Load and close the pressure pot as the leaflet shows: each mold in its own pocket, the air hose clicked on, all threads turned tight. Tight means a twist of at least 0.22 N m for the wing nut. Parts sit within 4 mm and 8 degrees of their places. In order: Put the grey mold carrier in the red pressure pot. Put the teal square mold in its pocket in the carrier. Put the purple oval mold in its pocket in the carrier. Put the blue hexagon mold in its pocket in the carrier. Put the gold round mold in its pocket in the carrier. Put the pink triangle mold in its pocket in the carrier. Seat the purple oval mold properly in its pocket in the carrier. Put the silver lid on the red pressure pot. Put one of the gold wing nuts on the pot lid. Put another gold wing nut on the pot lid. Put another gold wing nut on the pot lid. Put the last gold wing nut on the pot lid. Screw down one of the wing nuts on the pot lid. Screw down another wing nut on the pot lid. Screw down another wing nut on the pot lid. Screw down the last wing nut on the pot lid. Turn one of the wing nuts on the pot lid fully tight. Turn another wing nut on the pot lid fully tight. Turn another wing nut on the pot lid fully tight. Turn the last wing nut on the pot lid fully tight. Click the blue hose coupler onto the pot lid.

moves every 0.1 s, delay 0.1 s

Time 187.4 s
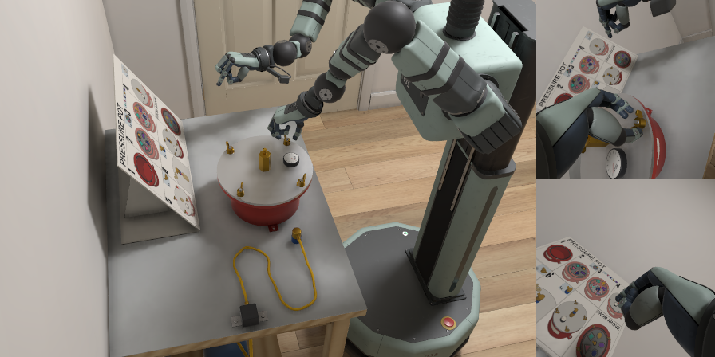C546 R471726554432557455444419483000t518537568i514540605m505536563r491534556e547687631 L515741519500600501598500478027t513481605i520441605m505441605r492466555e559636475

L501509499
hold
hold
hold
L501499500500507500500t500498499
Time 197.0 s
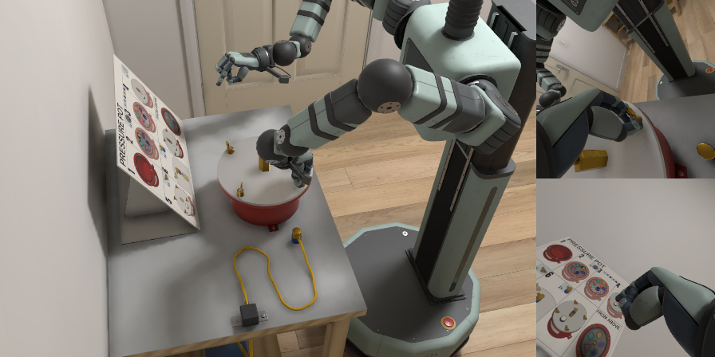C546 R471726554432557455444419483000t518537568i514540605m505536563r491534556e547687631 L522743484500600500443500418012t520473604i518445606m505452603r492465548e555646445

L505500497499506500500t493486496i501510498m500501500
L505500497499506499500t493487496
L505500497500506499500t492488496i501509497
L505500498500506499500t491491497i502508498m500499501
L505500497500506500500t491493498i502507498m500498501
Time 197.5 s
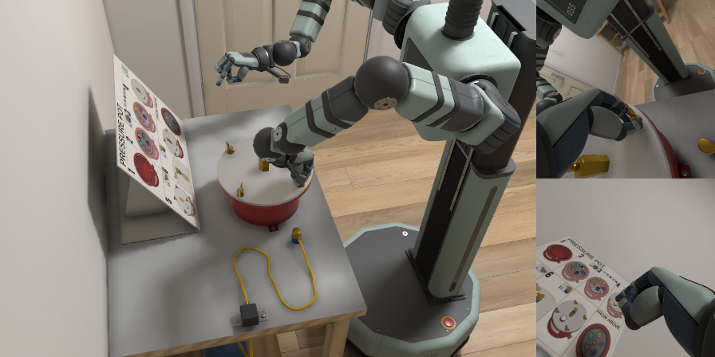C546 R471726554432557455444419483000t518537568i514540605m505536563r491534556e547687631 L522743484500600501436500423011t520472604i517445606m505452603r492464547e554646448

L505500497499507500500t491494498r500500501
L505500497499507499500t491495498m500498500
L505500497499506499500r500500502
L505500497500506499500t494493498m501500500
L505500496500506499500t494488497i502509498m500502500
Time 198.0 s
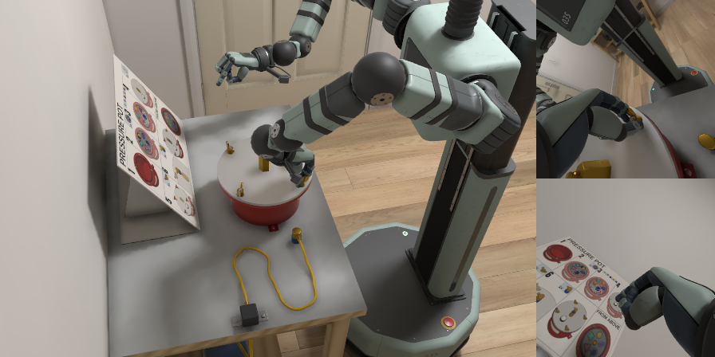C546 R471726554432557455444419483000t518537568i514540605m505536563r491534556e547687631 L523743484499600500429500429014t520474604i517445606m505450604r492464549e553647450

L505500496500506499500t494483494i501512497m500505498r500500499
L505500496499506499500t494482494m499505498
L505500496499506499500t493485495i501511497m500502499
L505500496499506499500t492489496i502510497m500499500r499500499
L505500496500506499500t491491497i502509497m500497501
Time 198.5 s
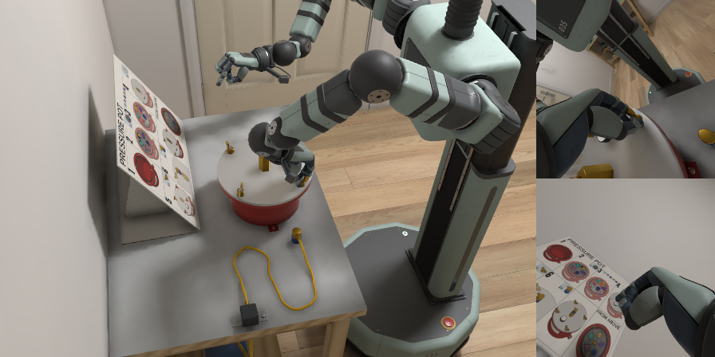C546 R471726554432557455444419483000t518537568i514540605m505536563r491534556e547687631 L522743484500600500423500436010t522472604i517445606m505454602r492464548e552647453

L505500496500506500500t491493498i503508498
L505500496499506500500t491491498i502509498
L505500496499506499500t491487496i502511497m500501500
L502499499500499500500t491486495m500502499
hold
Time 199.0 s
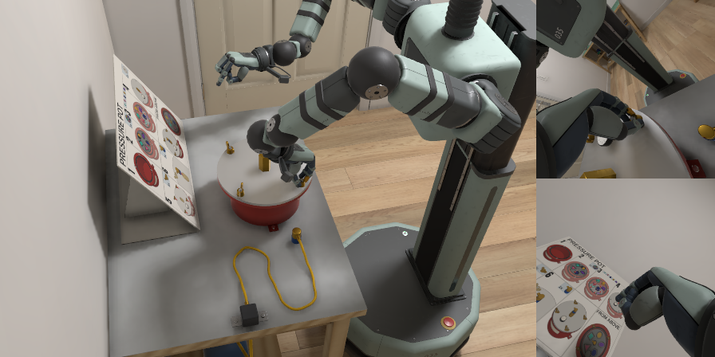C546 R471726555432557454444419483000t518537568i514540605m505536563r491534556e547687631 L522743485500600500419500442011t522473604i517445606m505452603r491464547e551647455

hold
hold
hold
L504499495499482499500t494490497i500508498
L505499493499466499500t497497499i500503499
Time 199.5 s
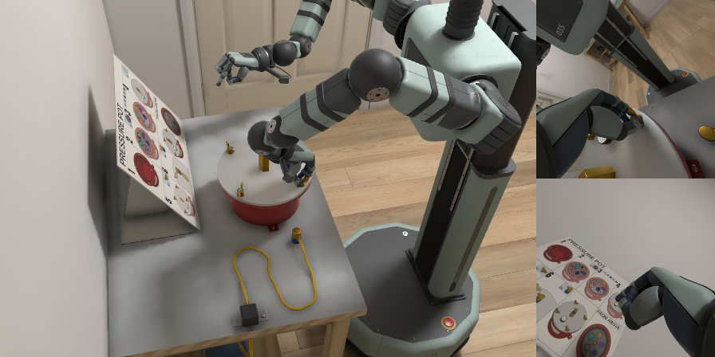C546 R471726554432557454444419483000t518537568i514540605m505536563r491534556e547687631 L522743485499600501422500438010t522472604i518445606m505454602r491464547e552647454

L505499494500472499500t501500500i500499500
L505499496t504501500m500499500
Lt504501500i500499500m500499500
L504497498499499499500t502502500i500499500
L503487498499498499500t501503500i500497500m500496500
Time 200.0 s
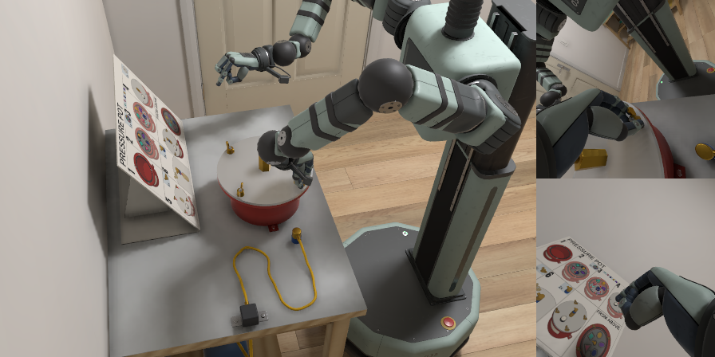C546 R470726554432557455444419483000t518537568i514540605m505536563r491534556e547687631 L523743483500600501445500417013t522473604i518443606m504452603r491464547e555646445

L500475500500495500500t497506500i500495500m501491501r500501502
L492467505500485500500t494506500i502496499m501491501r500501504
L485465509500475500500t493504500i502499499m501493502r501502505
L480469512500470500500t494502500i502502499r501501505
L479474513500468500500t496501500r500500504
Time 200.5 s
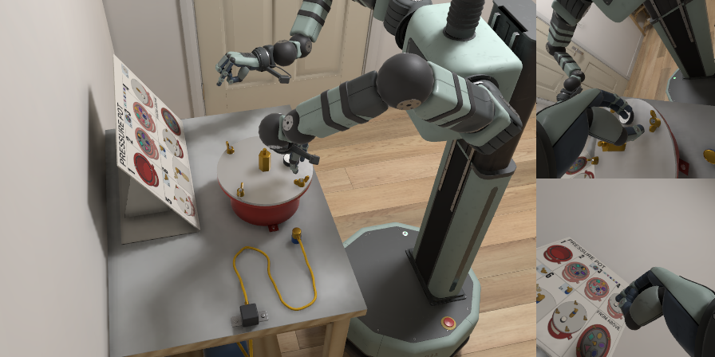C546 R471726554432557455444419483000t518537568i514540605m505536563r491534556e547687631 L519729486500600500468500405027t517480604i519439605m505442604r491466552e561640441

L479479514500468500500t497501500r500500503
L479484514501468501500
L479490514501468501500
L478495514500468500500e498499504
L477498515500468500500e495500509
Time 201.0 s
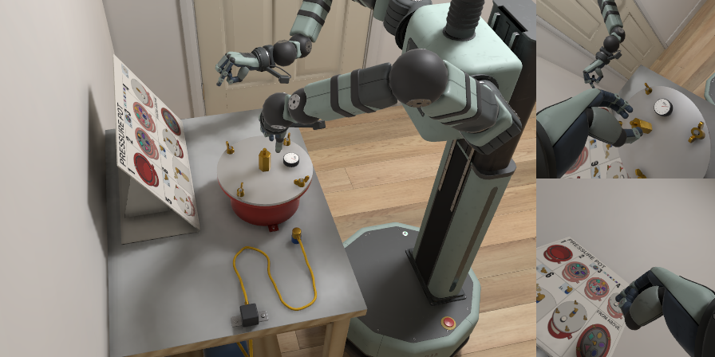C546 R471726554432557455444419483000t518537568i514540605m505536563r491534556e547687631 L507721493500600501525501403027t513481604i520440605m506441605r492466555e565637439

L477500515500468500500e494499514
L477500515500468501500e493498519
L478500515500468501500
L478504514500468500500
L478508514500468500500
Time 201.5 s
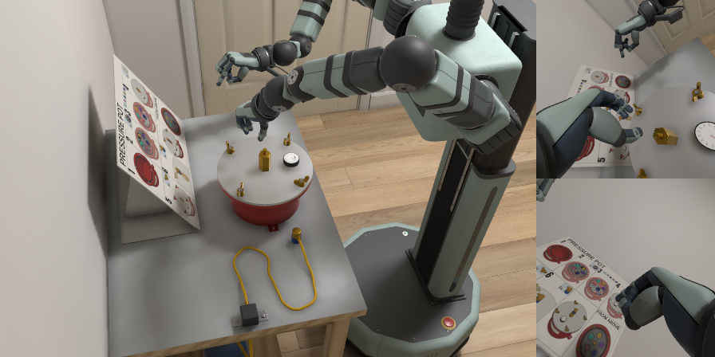C546 R471726554432557455444419483000t518537568i514540605m505536563r491534556e547687631 L494721501500600501574501433027t513481604i520440605m506441605r492466555e562636447

L478514514500468500500
L478518514500468501500
L480521514500469501500
L482522512500472500500
L488522508500481500500
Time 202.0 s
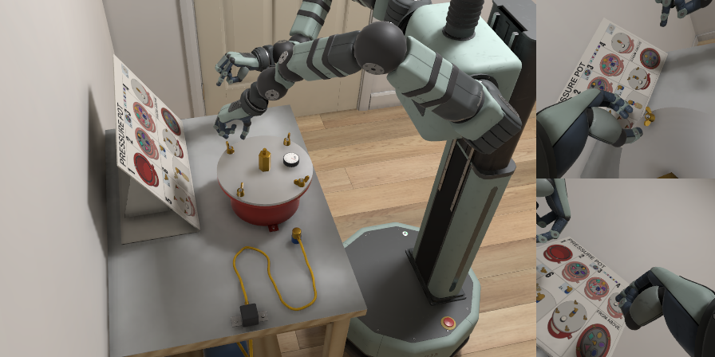C546 R471726554432557455444419483000t518537568i514540605m505536563r491534556e547687631 L482730509500600501599500483027t513481604i520440605m506441605r492466555e554641466

L495520503500490500500
L499512500500496501500
hold
hold
L502499499
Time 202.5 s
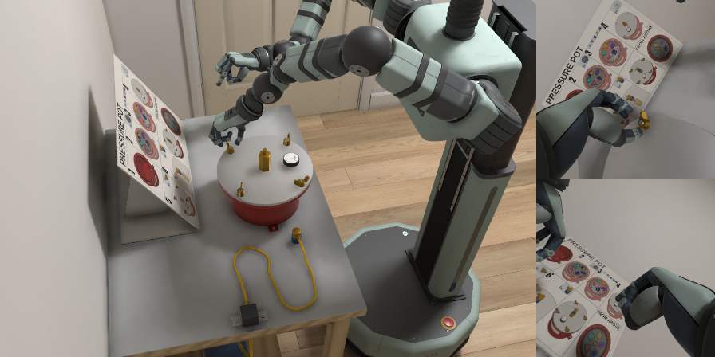C546 R471726554432557455444419483000t518537568i514540605m505536563r491534556e547687631 L479737510499600501600501497027t513481604i520440605m506441605r492466555e550648474

L502501500500500500500
L501506501500499500500
L500512502
L500514501500499500500
L501513500
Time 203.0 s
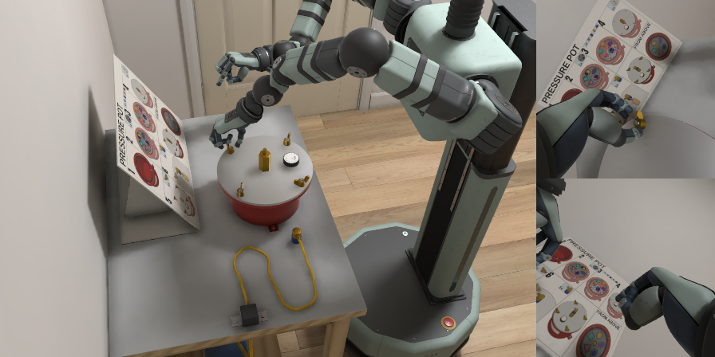C546 R471726554432557455444419483000t518537568i514540605m505536563r491534556e547687631 L479741511500600500600500498027t513481604i520440605m506441605r492466555e549650475

L501507499
L502502499
hold
hold
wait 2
L501499499500508500500t500497500i500502500m500503500
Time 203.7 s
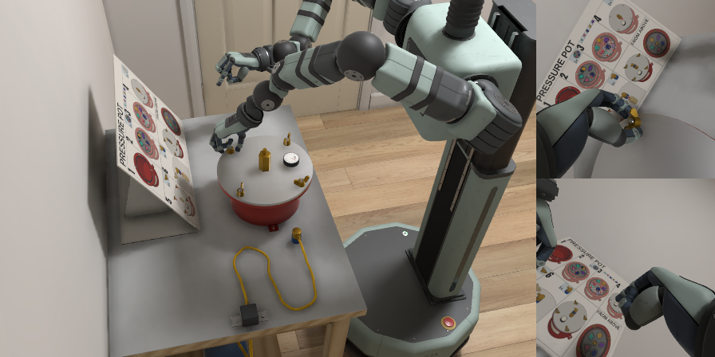C546 R471726554432557455444419483000t518537568i514540605m505536563r491534556e547687631 L479743511500600500600500498027t513481604i520440605m506441605r492466555e548652476

L501499499500516500500t500496500i500503500m500504500
L501499499500519500500t500496500i500503500m500504500
L502500499500520500500t500496500i500503500m500504500
L502500500501520500500t500497500i500503500m500503500
L501500499501520500500t500497500i500503500
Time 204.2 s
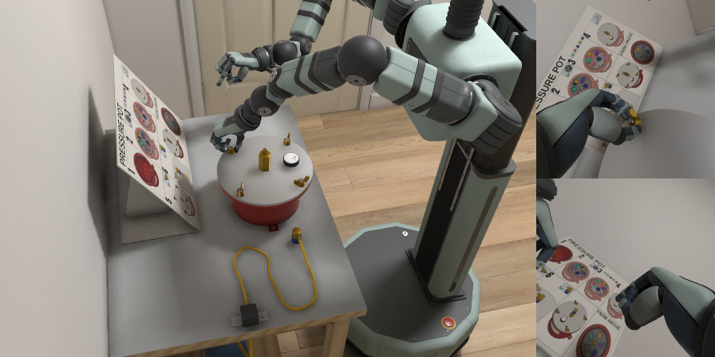C546 R471726554432557455444419483000t518537568i514540605m505536563r491534556e547687631 L479743511500600500596500474019t513476604i520444605m506446605r492466555e548651470

L501499500500519500500t500494498m500502499
L502499500500519500500t501482494i499508498m499507497r500500498
L502500500500520500500t501480492i499509497m499508496
L502499500501520500500t502479491i499512496m499508496r500500497
L502499501501520500500t502477490i498514495m500507497
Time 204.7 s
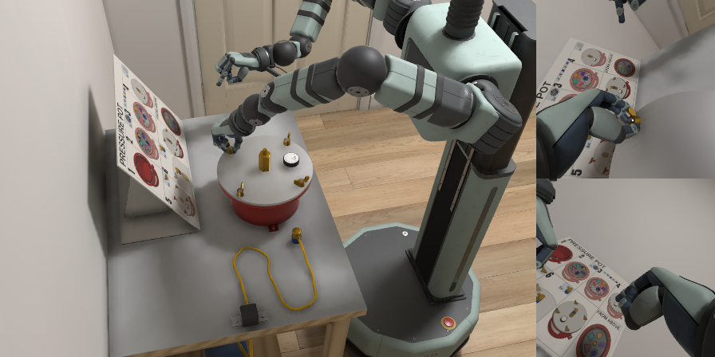C546 R471726554432557455444419483000t518537568i514540605m505536563r491534556e547687631 L479743511500600500581500442012t513473604i520444605m505452603r492466554e547653464

L502499501500520500500t502475488i498516494m500509496r500500498
L502499501500520501500t502472486i498517494m500509495r500500498
L502499502500520500500t501471485m499510495r500500498
L503499502500520500500t500470484i499519493m499512494r500500498
L503499502500520500500t498472487i499518494m500510496r500500498
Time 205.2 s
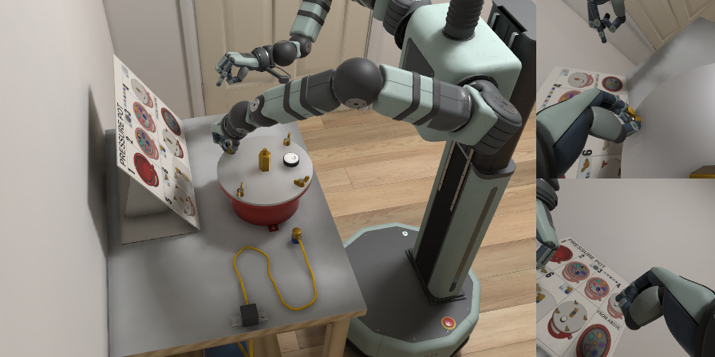C546 R471726554432557455444419483000t518537568i514540605m505536563r491534556e547687631 L479743511499600501556501417010t517471603i518445605m505453603r492466551e545657462

L503499502500520500500t500475489i500516495m501503500r500499498
L503499503500520500500t499479491i500515496m500498502r500499498
L504500503500515499500t496484494i501513497m500496503
L505500503500510499500t494489496i501511497m500495503r500499499
L505500502500507499500t493492498i501509498m501495503
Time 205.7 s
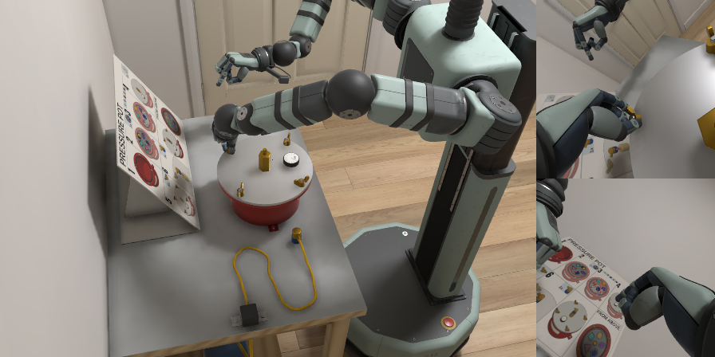C546 R470726554432557455444419483000t518537568i514540605m505536563r491534556e547687631 L478743511499600500528501404006t520470603i518443606m504460600r492465548e543663462

L506500502500506500500t492494498i501508498m501495502r500499499
L506500502500506500500t492495499i502506499r500499500
L506500501500507499500t493496499m500496502r500500501
L505501501500507499500t493497499r500501502
L506501501500506499500i502505499m500498501r500501503
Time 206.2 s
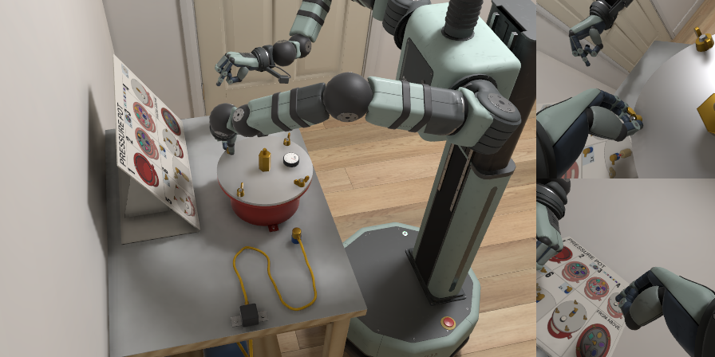C546 R470726554432557455444419483000t518537568i514540605m505536563r491534556e547687631 L478743511498600501518501402011t520473604i518443606m505454604r492464547e542665462

L506501501500506499500t492497499r500501503
L506501500500507499500t493496499i502505499
L506500500500507499500t493493498i501507498m500501499
L506501500500506499500t493490497i501508498m500502499r500499499
L506501500500506499500t493490497m500503499r500500498
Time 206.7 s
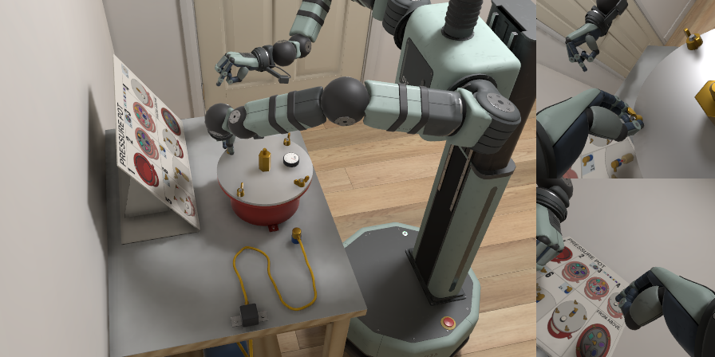C546 R470726554432557455444419483000t518537568i514540605m505536563r491534556e547687631 L478743511498600501509501400012t521473604i518444606m505452604r492465551e542668463

L506500500500506499500t493487497i502509498m500503499r500500498
L506500500500507499500t493487496r500499498
L507501500500507499500t492489497r500499498
L507501501500506499500t491492498i502509498m500499500
L507501501499506498500t491495499i502508499m500498501
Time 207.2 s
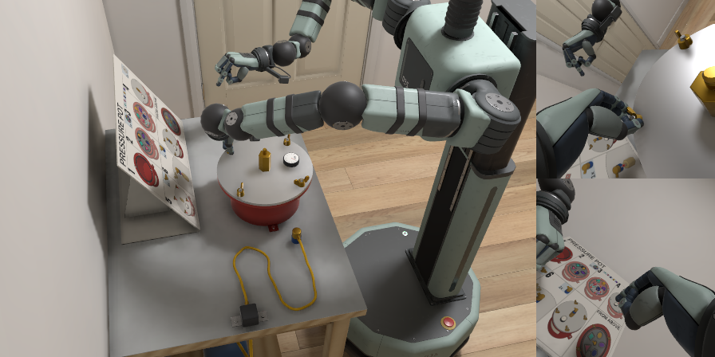C546 R470726554432557455444419483000t518537568i514540605m505536563r491534556e547687631 L478743511498600501500501400009t522471604i517443606m505456603r492464548e541671464

L507501500499507498500t491496499i502507499
L507501500500507499500t490497499i502506498m500498501r500500501
L507501500500506499500i502506498r500501503
L507501499500506499500m500498501
L507501499500506499500t490497499i503505499r500501503
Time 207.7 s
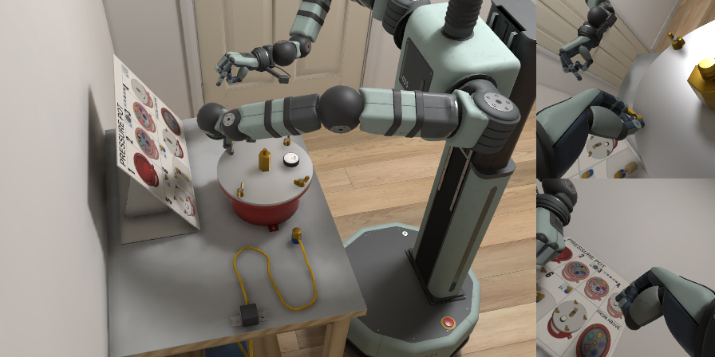C546 R470726554432557455444419483000t518537568i514540605m505536563r491534556e547687631 L478743512498600501492501400012t523473604i517444606m505454604r492465549e540675465

L507501499500506499500t491494499i503507499m500501500
Lt491492498i502508498m500502499r500500499
L503499499500500500500t491491498
Lr500500498
Lr500499498
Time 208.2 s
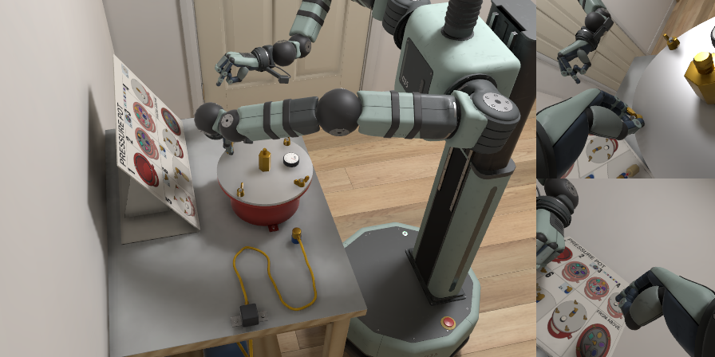C546 R471726554432557455444419483000t518537568i514540605m505536563r491534556e547687631 L478743512498600501488501401011t524472604i517444606m505454604r492465550e540677465

Lt490492498
hold
L504499499500500500500t492494499i502507499r500499499
L506499499500487499500t496497500i501503500r500500499
L508499499500471498500t500500499i499500500r500500501
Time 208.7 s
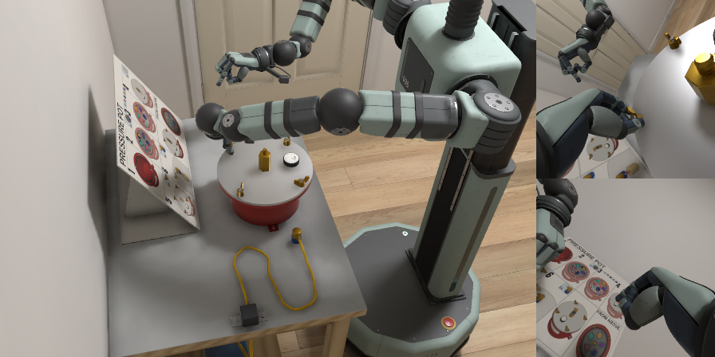C546 R471726554432557455444419483000t518537568i514540605m505536563r491534556e547687631 L478743511497600501491501400011t524472604i517443606m505454604r492464548e540676465

L509499499500470498500t501500500i500499500m500499500r500501501
L507499499500483498500t503500499m500498500
Lt501501500i500498500
Lt500503500i500497500m500498500
L505495500t498507500i500493499m501492500r500500501
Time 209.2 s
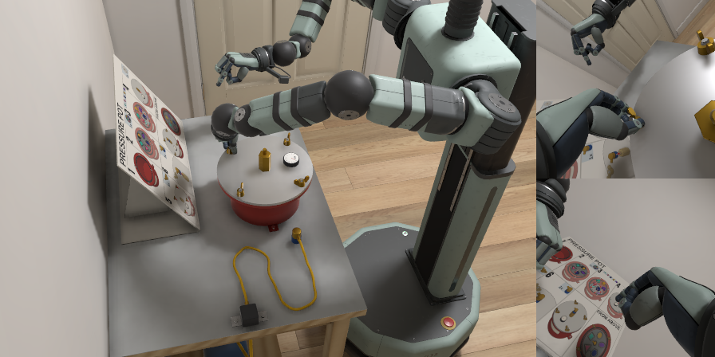C546 R471726554432557455444419483000t518537568i514540605m505536563r491534556e547687631 L479743511499600501523501403014t524473604i517442606m505451604r492465549e543664462

L504488499500500500500t494507500i502493499m501488500r500501504
L503482499t492505500i503495499m501489500r500501505
L501481499t492502500m500495501r500501505
L501486500t495501500i501502500m500500501
Lt497501500i500504500r500500502
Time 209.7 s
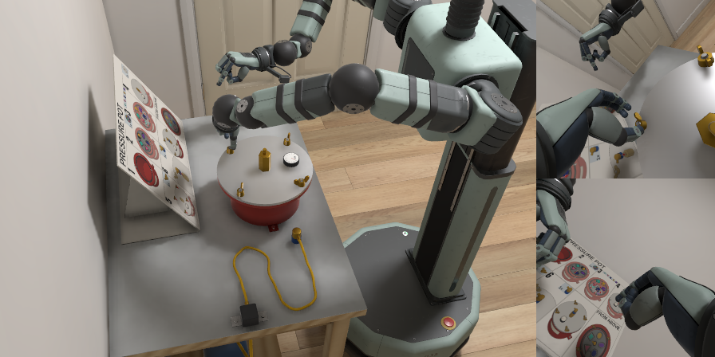C546 R471726554431557455444419483000t518537568i514540605m505536563r491534556e547687631 L480736511499600501522501403031t515480604i520434605m506439605r492466554e544660462

L501498499i500505500
Li500504500
Lt499500500i500503500
Lt499501501i500500501
Lt499507502i499492502m499507497
Lt500517501i497481501m499516482
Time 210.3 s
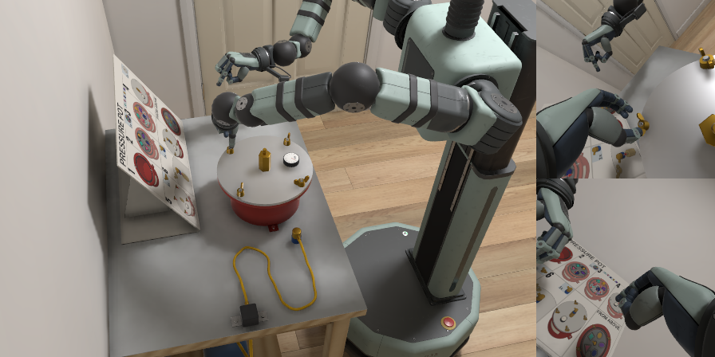C546 R471726554432557455444419483000t518537568i514540605m505536563r491534556e547687631 L480735511500600501522501403028t513481604i520440605m506441605r492466555e545659462

Lt500525499i494476498m499522466
Lt500523497i495480497m500514465
Lm501505477
Li498496498m501500490
Lm500500496
